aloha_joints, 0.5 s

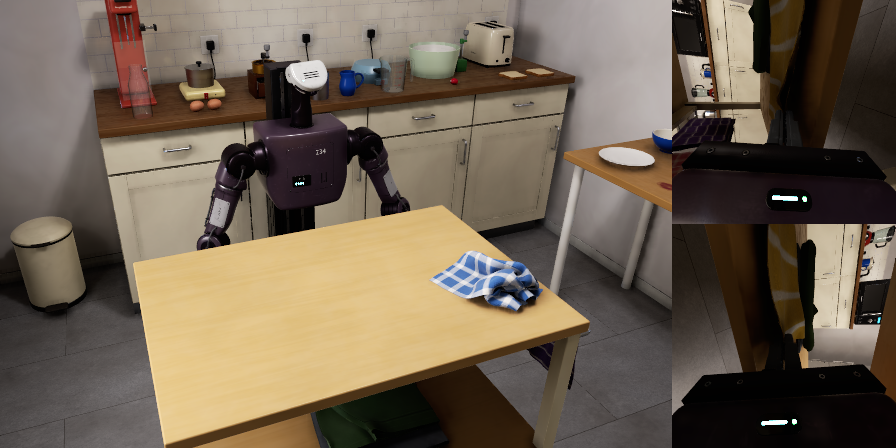R joints 1 25 -54 91 42 -14 -64, 529 -102 440, 96 9 -28, 28 0 96, 3. L joints 1 27 -55 92 43 -14 -62, 529 115 440, 96 -8 -28, -28 0 -96, 2. Torso joints 390. Base. Camera 1828 -597 1597, -82 33 -47, 38 93 0
[0.022, 0.478, -0.956, 1.599, 0.742, -0.246, -1.075, 0.02, 0.018, 0.436, -0.946, 1.586, 0.739, -0.243, -1.110, 0.03, 0.390, 0.000, 0.000, 0.000]

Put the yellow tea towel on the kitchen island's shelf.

[0.014, 0.498, -0.949, 1.648, 0.742, -0.270, -1.084, 0.24, 0.009, 0.451, -0.944, 1.631, 0.748, -0.256, -1.123, 0.22, 0.390, 0.000, 0.000, 0.000]
